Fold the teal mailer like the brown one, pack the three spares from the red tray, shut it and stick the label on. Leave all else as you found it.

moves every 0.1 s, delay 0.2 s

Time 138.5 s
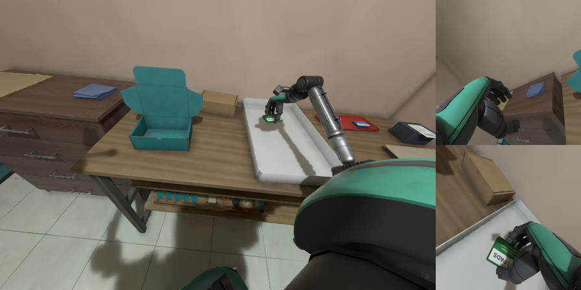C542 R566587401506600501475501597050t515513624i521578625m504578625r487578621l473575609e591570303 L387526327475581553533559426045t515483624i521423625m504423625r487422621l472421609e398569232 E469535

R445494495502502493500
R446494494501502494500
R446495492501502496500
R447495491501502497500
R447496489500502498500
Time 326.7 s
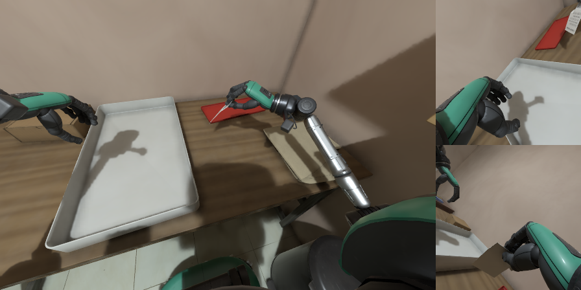C548 R532565360434561544449421533000t515543623i520553625m504553625r488547620l473550609e598586259 L429564335505598519475519405045t515483625i521423625m504423625r487422622l473421609e405585251 E492540

hold
Rt502513494
Rt502512494i500488495
Rt501512494i500487494
hold
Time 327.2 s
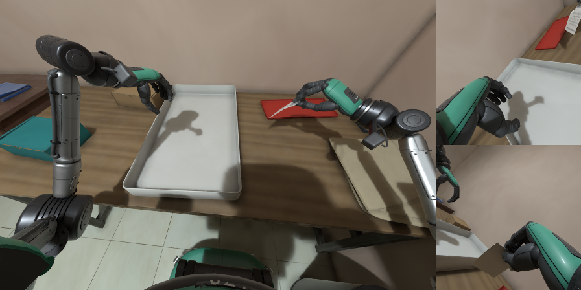C550 R562564349446561558459421544000t515542623i520552625m504553625r488547620l473550609e602585235 L456563349509598517453519414045t515483625i521423625m504423625r487422622l473421609e412584274 E506541

Rt501513495i500488495
Rt501512495i500489495
Rt501513495i499489495 B500502500
B499506500
B499511499
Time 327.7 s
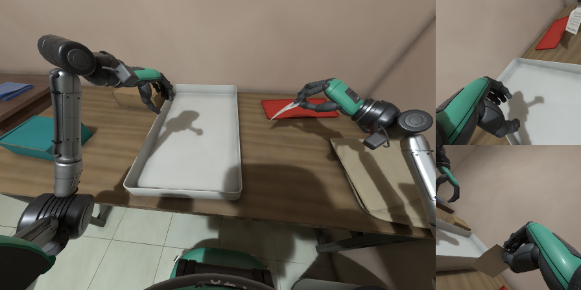C550 R562564349446561559459421544000t515542623i523551625m504553625r488547620l473550609e602585235 L456563349509598517453519414045t515483625i521423625m504423625r487422622l473421609e412584274 E506541

B499516499
B498521499
B497526499
B497531499
B497536498
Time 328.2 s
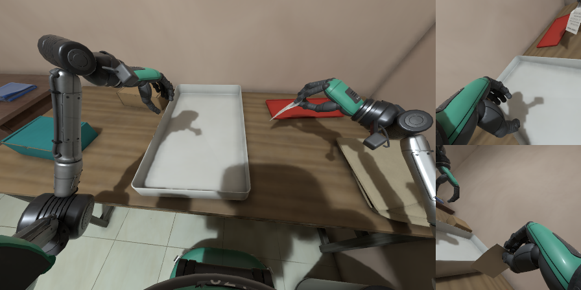C550 R562564349446561558459420544000t515542623i521551625m504553625r488547620l473550609e603585235 L456563349509598517453519414045t515483625i521423625m504423625r487422622l473421609e413584274 E506541

B496541498
B496545498
B495548498
B495551497
Rt502514496i499488495m501494496 B495555497
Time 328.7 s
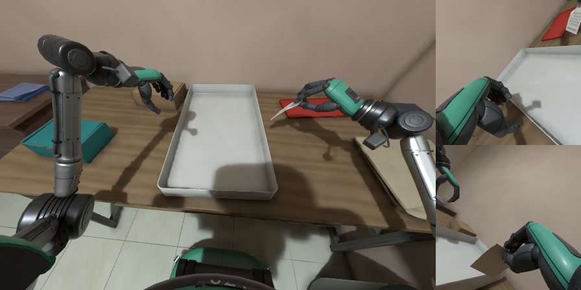C550 R562564349446561559459420544000t515542623i521551625m504553625r488547620l473550609e602585235 L456563349509598517453519414045t515483625i521423625m504423625r487422622l473421609e412584274 E506541

B495558497
B494560497
B494562497
B494564497
B494565497
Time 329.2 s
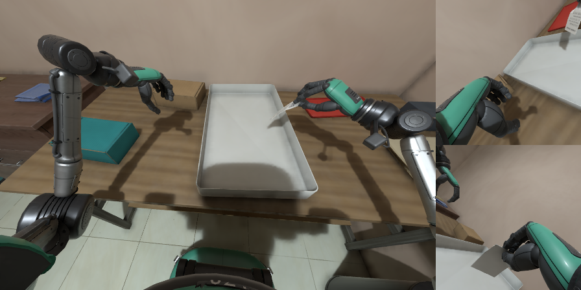C550 R562564349446561558459421544000t515542624i523551625m504554625r488547620l473550609e606585235 L456563349509598517453519414045t515483625i521423625m504423625r487422622l473421609e416584274 E506541

B494566497
B494567497
B494567497
B493566497
B493565497
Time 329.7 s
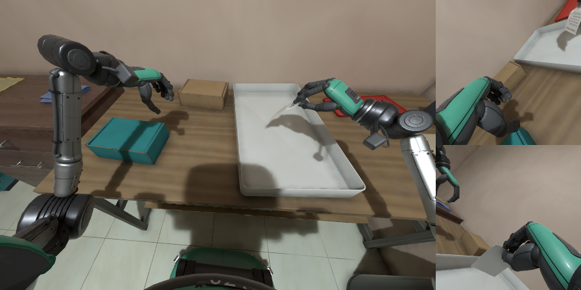C550 R562564349446561559459420544000t515542624i523551625m504554625r488547620l473550609e606586235 L456563349509598517453519414045t515483625i521423625m504423625r487422622l473421609e416584274 E506541

B494564497
B495562497
B495560497
B494558497
B494555497
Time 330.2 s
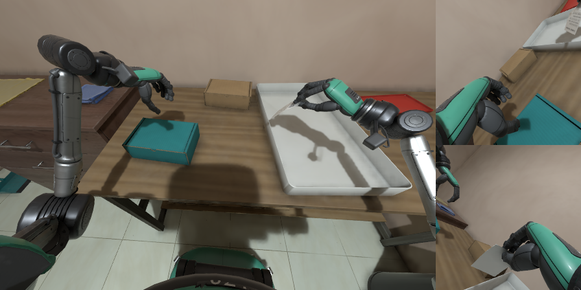C550 R562564349446561559459421544000t515542624i523551625m504554625r488547620l473550609e603585235 L456563349509598517453519414045t515483625i521423625m504423625r487422622l473421609e413584274 E506541

B495552498
B496548498
Rt502513495i497487494m500492496 B496545498
B496540498
B497536498
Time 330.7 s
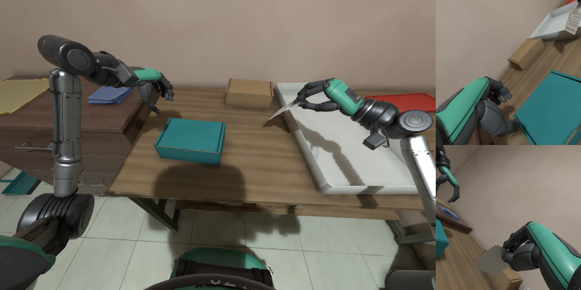C550 R562564349446561559459421544000t515542624i523551625m504553625r488547620l473550609e603585235 L456563349510598517453519414045t515483625i521423625m504423625r487422622l473421609e413584274 E506541

B497531498
B497526499
B498521499
B499516499
B499511499
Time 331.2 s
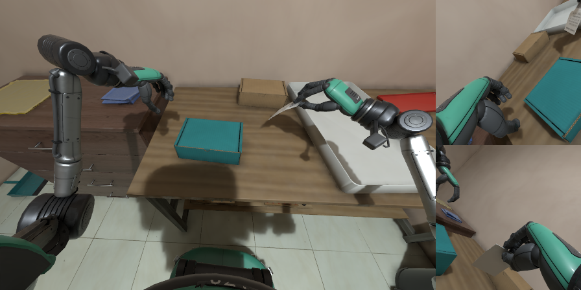C550 R562564349446561559459421544000t515542624i522552625m504553624r488547620l473550609e604585235 L456563349510598517453519414045t515483625i521423625m504423625r487422622l473421609e414584274 E506541

B499506500
hold
hold
hold
hold
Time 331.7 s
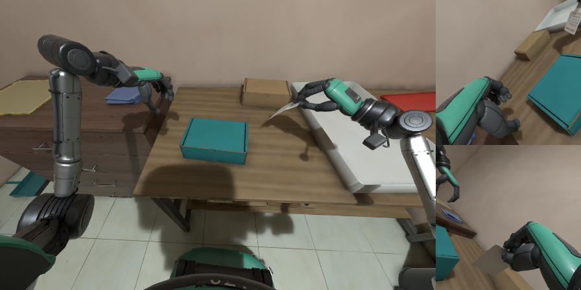C550 R562564349446561559459421544000t515542624i522552625m504553624r488547620l473550609e602586235 L456563349509598517453519414045t515483625i521423625m504423625r487422622l473421609e412584274 E506541

hold
R481500497500493500500 L507512497496493502500t500496500i500503500m500503500r500504500l500503500
R462500495500486500500 L514523494493486504500t500495500i500505500m500505500r500505500l500504500
R453500495501483501500t503513495i497486494 L518530493491483504500r500506500l500504500
R454500495501484501500 L516528494491484503500t499495500i500505500m500505500r500506500l500504500
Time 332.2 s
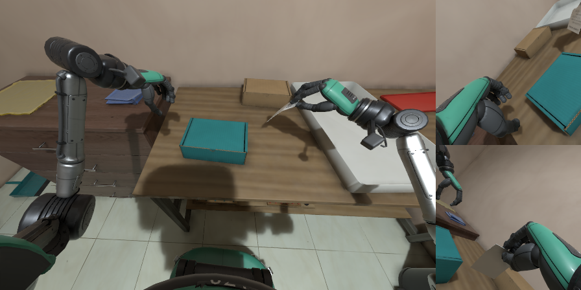C549 R557564348443561555456420542000t515542624i522552625m504553624r488547620l473550609e602586236 L458566348507599514458515411042t515481625i521424625m504425625r488424622l473422609e413585274 E506541

R454500495500484501500 L511517496494490502500t499496500i500505500m500505500l500504500
R454499495500484500500 L504505498498496501500t500497499i500502500m500501500l500505500
R453499495500484501500 Lt501490498i500505499m500503500l500503500
R453500496501485501500 Lt500498500i500501500m500501500
R453500497501486501500e482499524 L500500500t500493498i500504499m500503499
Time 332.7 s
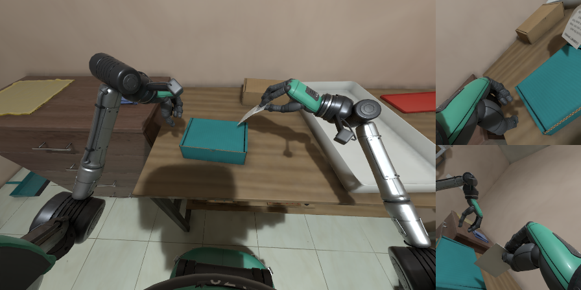C550 R529564345427559534446420525000t515542624i519552625m504552624r488547620l473550609e593588250 L463575346501600505475505403028t515474624i521431625m504431625r488431622l473429609e416587274 E506541

R454500497500487500500 Lt499504501i500499501m501500500
R454500498500489500500 Lm500499500
R455502500500492501500 Lm500499501
R465512501
R478522502
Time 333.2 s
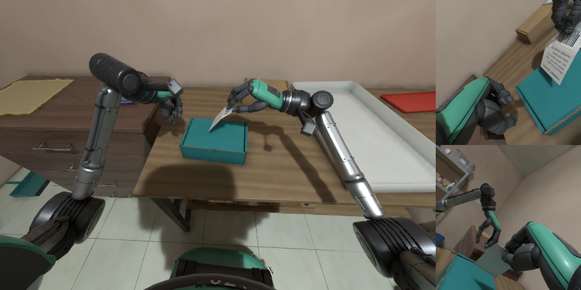C550 R505565343421558518443419513000t515542624i518552625m504552624r488547620l473550609e582587262 L463575346501600505475505403027t515474624i521432626m504432625r488431622l473429609e417587274 E506541

R492523501t503514495m501495497
R500516500
R505511500
R506511499
R507512499
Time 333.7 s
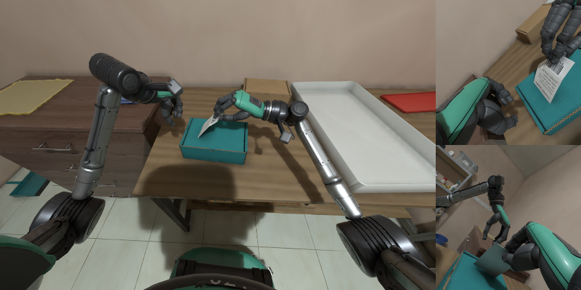C550 R499573344421558517443419512000t515541624i518552625m504552624r488547620l473550609e578590261 L463575346501600505475505403027t514474624i521432626m504432626r488431622l473429609e416587274 E506541

R507512499 L503500500
R508513499 L522503502498500500500
R509513499 L542507504497500501500
R509512499 L552511505497500501500
R508510499t502514494 L549514504497500501500
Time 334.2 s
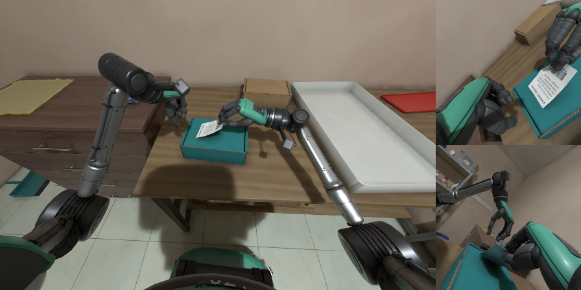C550 R504581343421558517443419512000t515541624i518552625m504552624r488547620l473550609e578592258 L472577346501600502475502403027t514474624i521432626m504432626r488431622l473429609e422586278 E506541

R505508499 L533516501
R504506499 L517516499
R502504499 L506515498
L503514499
L502513499
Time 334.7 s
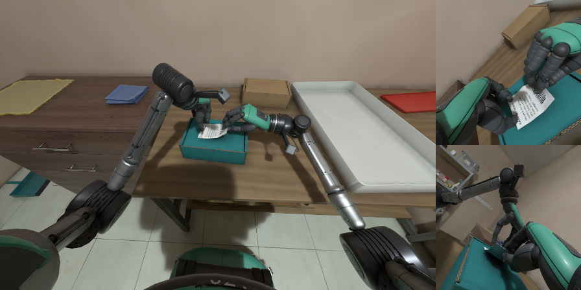C550 R506585343420558517443419512000t514541623i518551625m504552624r488547620l473550609e579592256 L487585347500600499475499403027t515474624i521432626m504432626r488431622l473429609e430587279 E506541

L501511500
L500509500
L499506500
L499506499
hold
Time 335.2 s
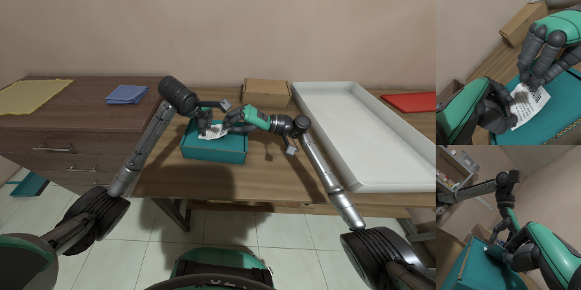C550 R506585343421558517443419512000t514541623i518551625m504552624r488547620l473550609e579592256 L487589347500600500475500403026t515474624i521433625m504432625r488431622l473429609e429589277 E506541

hold
Rt502514495i501486493m500496498 Li501499500
hold
R500500501 Li501498500
hold
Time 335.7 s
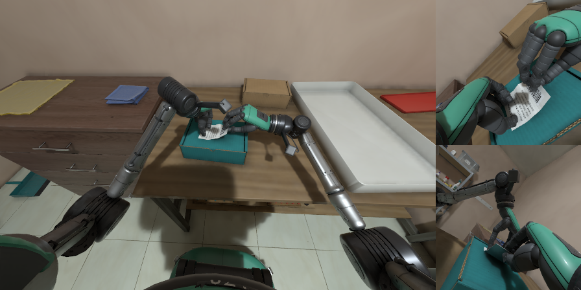C549 R506585343421558517443419512000t514541623i518551625m504552624r488547620l473550609e579592256 L487589347501600501475501403027t514474624i521433625m504432625r488431622l473429609e429589277 E506541

hold
Rt501511496i502488495m500497498
Rt500504499i501496499m500499500 Lt501500500
R501499501t500499500i499501500m500501500r500501500l500501500
Ri498501500m500501500r500502500l500502500 Li500498501
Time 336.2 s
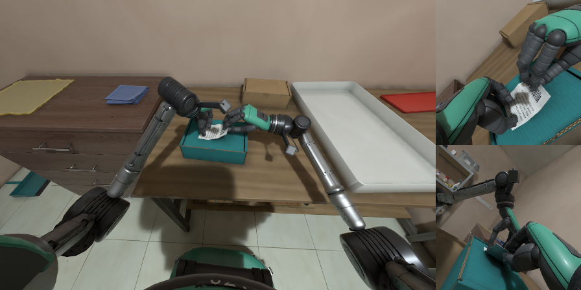C549 R506585343421558518443419512000t514541624i520552625m504552624r488547620l473550609e579592256 L487589347500600501475501403027t515474624i521432625m504432625r488431622l473429609e429589277 E506541

Rt500498500i499502500m500502500r500503500l500503500
Rt500497500i499502500m500503500r500503500l500503500
Rt500493500i499507500m500506500r500508500l500506500
Rt500486500i501513500m500512500r500513501l500515500
Rt500482500i502514500m500513501r499518501l500513500 Li500498501
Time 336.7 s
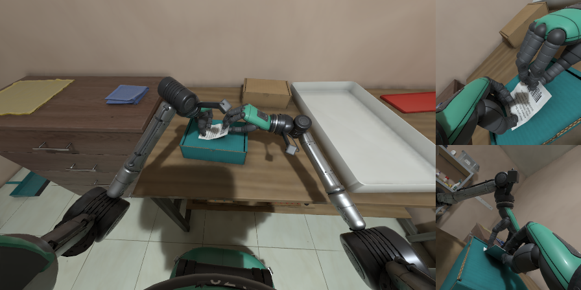C549 R507585343421558517443419512003t515537624i518555625m504556624r488551620l473554609e579592256 L487589347501600501475501403027t515474624i521432625m504432625r488431622l473429609e429589277 E506541

Rt500484500i503510500
Rt500488499r500508501l500507500
Rr500503500
Li499498501
Rt500499500r500501500
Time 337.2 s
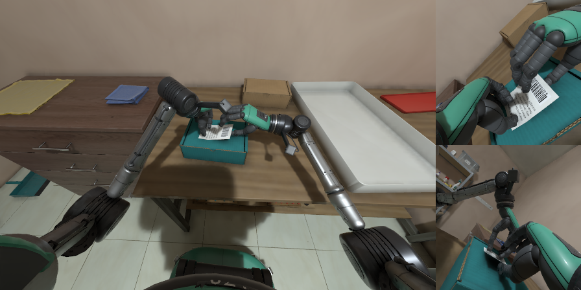C550 R506585343420558517443419512035t515519624i520569625m504569625r488569622l473569609e579592256 L487589347501600501475501403027t515474624i521433625m504432625r488431622l473429609e429589277 E506541

R503499500t500501500
Rt500502501
R505500500t500506501
R517500500500498499500t500506501
R531500500500497500500e515493500 Li501497500
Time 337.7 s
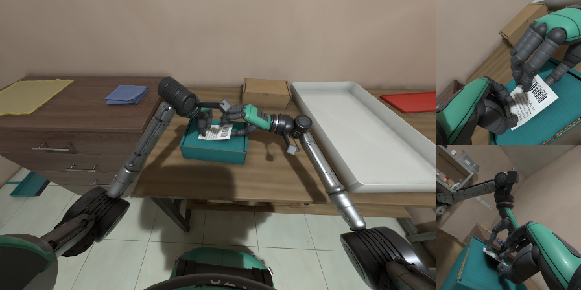C549 R507585343421558517443419512035t515519624i521569625m504569625r488570622l473571609e579592256 L487589347501600501475501403027t515474624i520433626m504432626r488431622l473429609e429589277 E506541

R540500498500496500500t500503500
R541503495500496500500
R529512492500497500500 L499506500
R514522491
R502524495 Lt499500500
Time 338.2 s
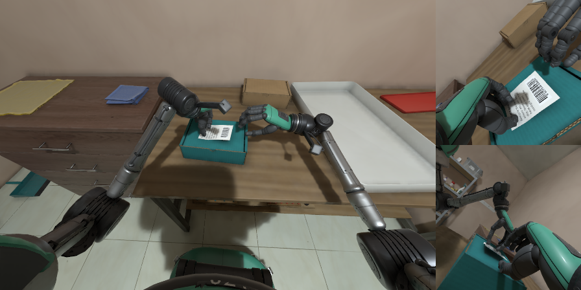C549 R525586340420558513442419509030t515524624i521569625m504569625r488570622l473571609e586590254 L487589347501600501475501403027t515474624i521432625m504432625r488431622l473429609e429589277 E506541

R497520500
R496515501
R498512501 L500506501
R499509501 L502506506
R499507501 L505506510
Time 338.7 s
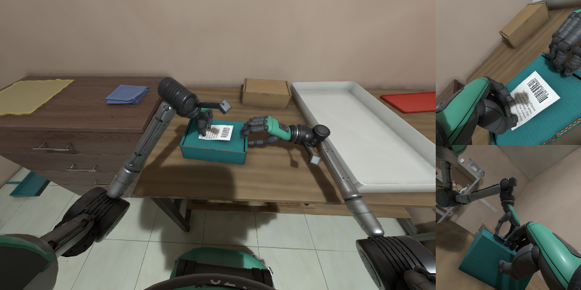C549 R525596339420558513442419509030t515524624i521569625m504569625r488570622l473571609e584592252 L487589347501600501475501403027t515474624i521433625m504433625r488431622l473429609e429589277 E506541

L509506503
Rm501499500 L510506492i500495502m500498501
R499504501i501499500m501498500 L512506483t502497500m500498501
Rm501497500 L512506482
L514507493t501500500
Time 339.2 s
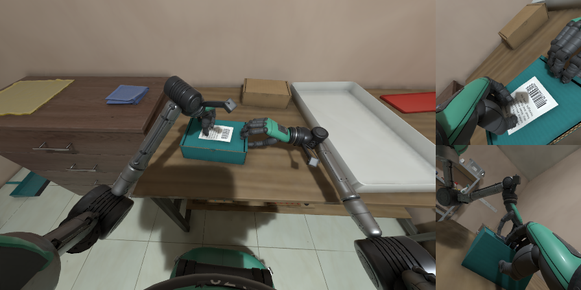C549 R525597339419558513443418508032t515524624i521570625m504572625r488570622l473571609e584592252 L491589346500600501476501403029t514474624i520429626m504432626r488431622l473429609e431589278 E506541

Ri500498500m500496500 L516507506i502502500m500500499
L517507513i502501500
Rm500495499 L517506513i502498500
Ri500497500 L515506502
L513505490i501492502m500500501e501499501
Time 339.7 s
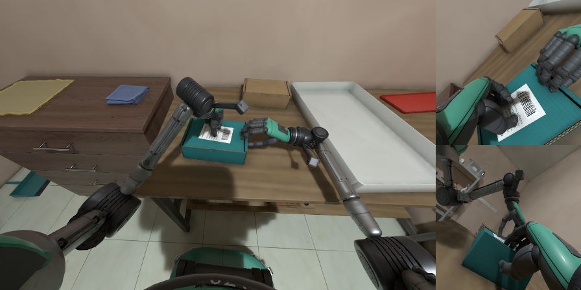C549 R525597339419558513443418508032t515524624i521570626m504571626r488570622l473571609e584592253 L498589347500600501475501403025t515474624i521437625m504432625r488431622l473429609e435589280 E506541

Rm499494499 L512505482e494498501
L511506482i501495501e496499500
Ri499497499 L511506491e502500501
Rm500494499 L511506502e506498504
L512506513i500501500e505492510
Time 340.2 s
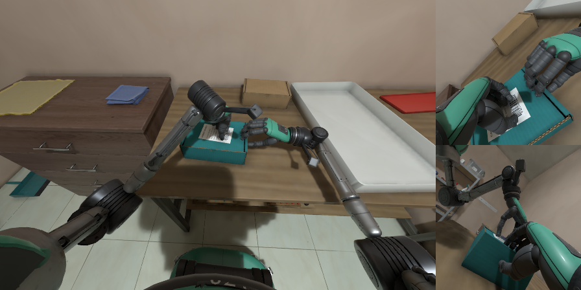C549 R525597339419558513443418508031t515524624i521569626m504571626r488570622l473571609e584592253 L504589342501600501476501403029t515474624i522429626m504432626r488431622l473429609e437588281 E506541

Rm500493498 L512506518m500499500e503487514
L508506515e501490511
Lm500497501
Rm501493498 Li500492502m500496501
hold
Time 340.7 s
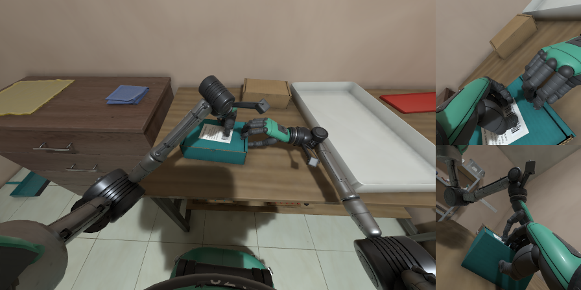C549 R525597339419557513443418508030t515524624i520569625m503570626r488570622l473571609e584592253 L509589347500600500475500403025t515475625i521436624m504435624r488431622l473429609e438583286 E506541

R500504501t500497500i501502500m501496499r500503500l500504500 L500504501t500501500i500488502m500492501r500497500l500497500
R501498501t500491500i501508500m501503499r500509500l500509500 L500496498t500508500i500480502m500486501r500492500l500492500
R502490500t500486500i501516500m501510499r500512500l500514500 L500486494t500514500i500472501m500480501r500489500l500487500
R504482500t500483500i500520500m501513500r500517500l500516499 L499478493t500517500i500474498m500482500r500487500l500484499
R506478498i500513500m500516500 L494475493t500514500i500490499r500487500l501489500e494488510
R513473495500503498500 L481472494501500499500i500500499m500496500r500489500e480486509
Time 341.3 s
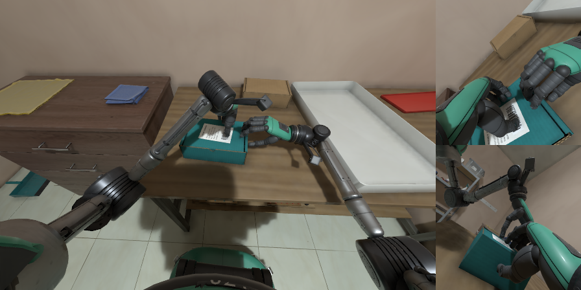C550 R525594339420558513442419509048t515514624i522580625m505576625r488580622l473583610e584592252 L508586345500600499475499403054t515484625i521413626m504418626r487423622l472419610e439583286 E506541

R519468492499507497500t500497500m499507500 L468471495502500498500i500505501e473490504
R524468489499511496500 L458473496504500497500l499498499e469497495
R526472488498513496500e528492473 L453478497504500496500e465501489
R526475487498514495500 L451483498504500496500i500501500
R525477487498514495500 L450486499504500496500l500499500
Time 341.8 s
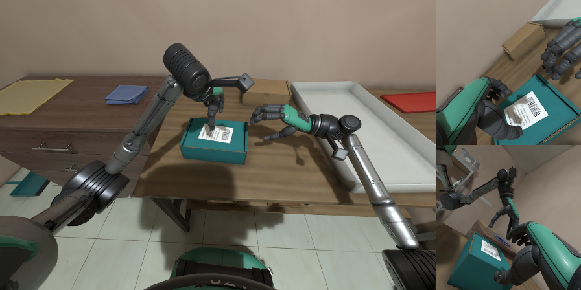C550 R536578335426563523440422518070t515504624i521589625m504590625r488590622l473591608e596588244 L492571343504600505475506403070t515496625i521410626m504411625r487410622l472410608e425579287 E506541

R525478488498514495500 L449488500505500496500
R524480489498513495500 L449488501505500496500
R515487493499508497500 L448490502505501496500
L451491502505501496500
L468495502
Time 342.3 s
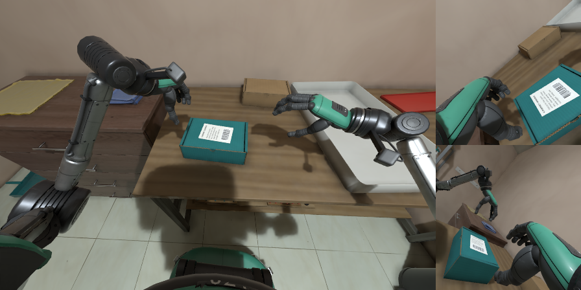C550 R548568330438570536439428534070t515504624i521589625m504590625r488590622l473591608e606583232 L469565343511599513476515404070t515496625i521411625m504411625r487410622l472409608e410580278 E506541

hold
hold
hold
hold
hold
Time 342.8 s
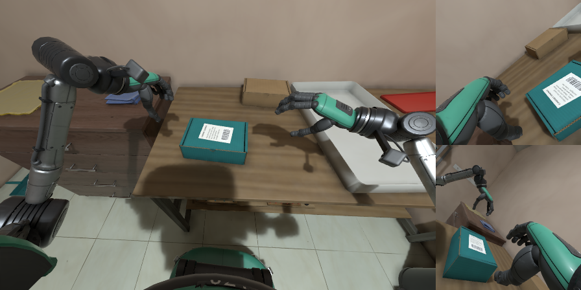C550 R549568330438570536440428535070t515504624i521589625m504590625r488590622l473591608e607582231 L458563344514598516475519405070t515496625i521411625m504411625r487410622l472409608e402580270 E506541

R499500499
L500500500
hold
hold
L519510506496499504500t500495500i500505500m500506500r500505500l500507501
L537520512493499509500t500490500i500511500m500511500r500510500l500512501
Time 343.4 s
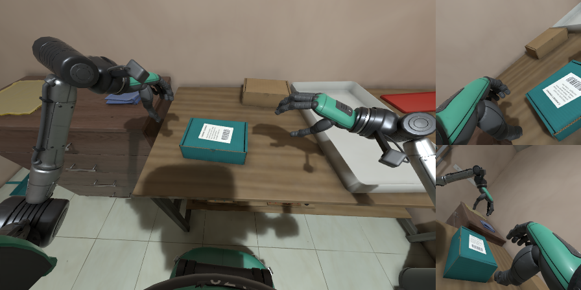C550 R548568330438570536440428534070t515504624i521589625m504590625r488590622l473591608e607582231 L458563344514598516475519405070t515496625i521411625m504411625r487410622l472409608e402580270 E506541

R501500500 L545524514492499510500t500489500i500512500m500512500r500511500l500513500
L541523512493499508500t500490500i500512500m500512500r500512500l500510500
L537522509494500505500t500490500i500511500m500511500r500512500l500504500
L533521508496500502500t500491500i500505500m500506500r500506500l500505500
L527521506497500501500t500501500m500501500r500505499
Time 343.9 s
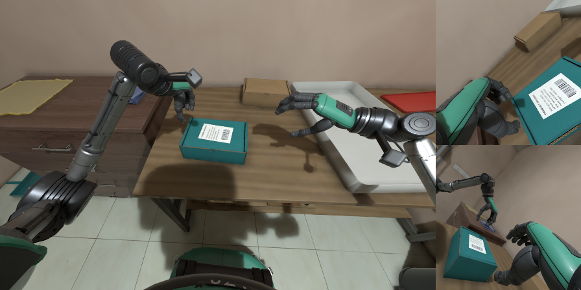C550 R548568330438570536440428535070t515504624i521589625m504590625r488590622l473591608e606582230 L475573349501600504475504403044t515484625i521425626m504425626r487423622l472424609e413578282 E506541

L521520504498500500500t501494499i500505499m500503499
L513518502t500498500i500502500m500502500
L507516500t500495499i500502499m500502499
L503513499t501489498i500505499m500503499
L501511499500500500500t500499500i500499500m500499500
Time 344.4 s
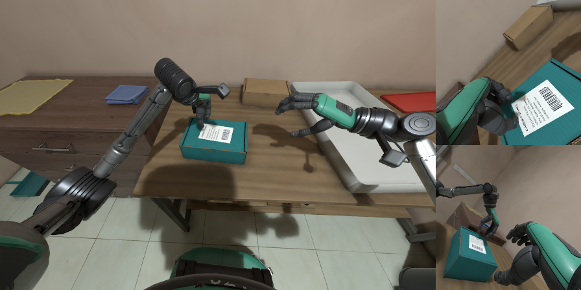C550 R548568330438570536439428535070t515504624i521589625m504590625r488590622l473591608e607582230 L487584351500600500475500403030t515476624i521431625m504431625r487430621l472428609e422580284 E506541

L500509499t500502501m500499501
L500508499
L500507500
L500506500t500501500
L500506500
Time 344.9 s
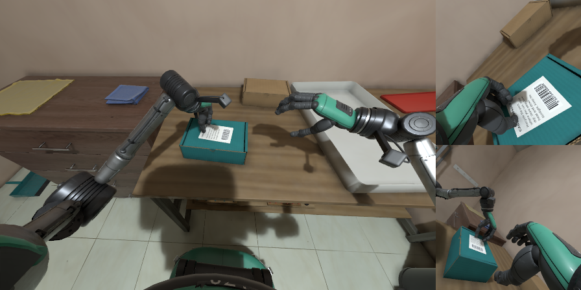C550 R548568330438570536439428534070t515504624i521589625m504590625r488590622l473591608e607582230 L487589351500600500475500403029t515475625i521431625m504431625r487430621l472428609e422582283 E506541

L500506499
L500507499
hold
Li500499501
Lm500498501
hold
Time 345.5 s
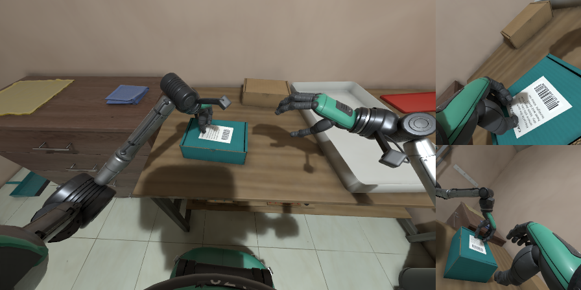C549 R548568330438570536439428534070t515504624i521589625m504590625r488590622l473591608e607582231 L487589351500600501475501403029t515476625i521431625m504431625r487430621l472428609e421582282 E506541

hold
L499498500t500505500i500493501m500492500r500495500l500495500
L498489499t500511500i500485501m500487500r500489500l500491500
L497479500t500516500i500479500m500482500r500484500l500485500
L494473498500500500500t500516500m500485500r500485500l500485499
L482469495502500498500i500493499m500491500
L469466492504500496500m500497500r500495500
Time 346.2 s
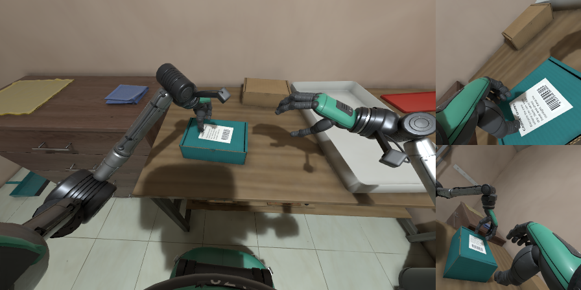C550 R548568330438570536440428535070t515504624i521589625m504590625r488590622l473591608e607582230 L486583351500600500475500403057t515488625i521414626m504416626r487417621l472415610e422581284 E506541

L458468490506500494500
L453471488508500493500
L450475487509501493500
L453478487508501493500
L470486491
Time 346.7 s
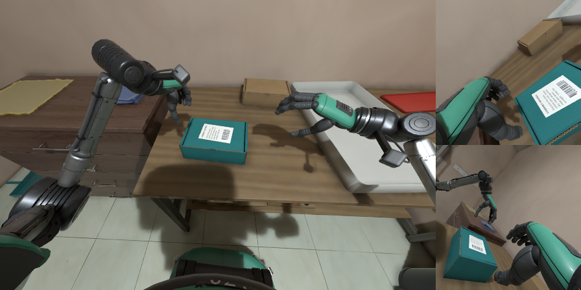C550 R548568330438570536440428534070t515504624i521589625m504590625r488590622l473591608e607582230 L468568346509599511475512404070t515496625i521411625m504411625r487410621l472408608e411579279 E506541

L489495497501500498500
L500500501500500500500
L501501501
hold
hold
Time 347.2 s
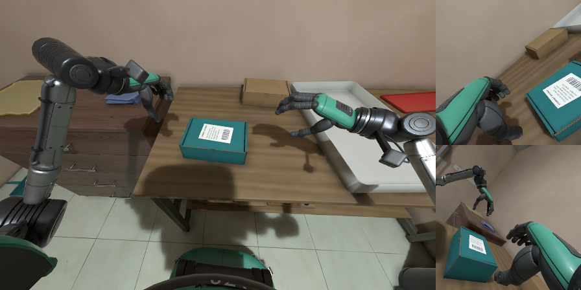C550 R548568330438570536440428535070t515504624i521589625m504590625r488590622l473591608e607582230 L458563344514598516475520405070t515496625i521411625m504411625r487410621l472408608e402580270 E506541

hold
hold
hold
hold
hold
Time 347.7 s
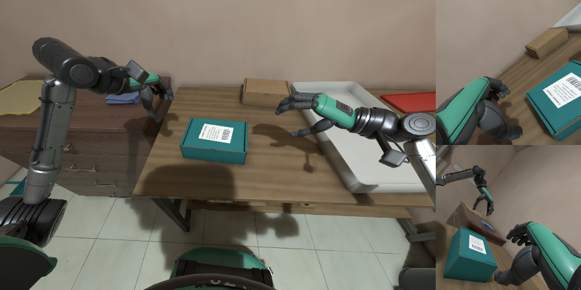C550 R548568330438570536439428534070t515504624i521589625m504590625r488590622l473591608e607582230 L458563344514598516475519405070t515496625i521411625m504411625r487410621l472408608e402579270 E506541

hold
hold
hold
hold
hold
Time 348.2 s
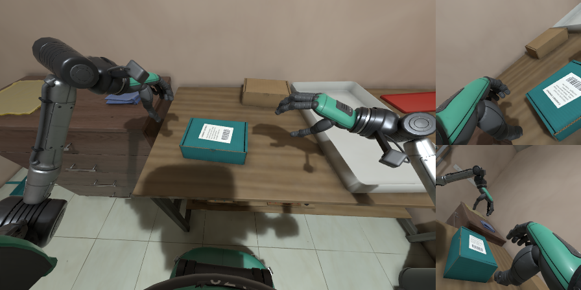C550 R548568330438570536439428534070t515504624i521589625m504590625r488590622l473591608e607582230 L458563344514598516475519405070t515496625i521411625m504411625r487410621l472408608e402579270 E506541

done
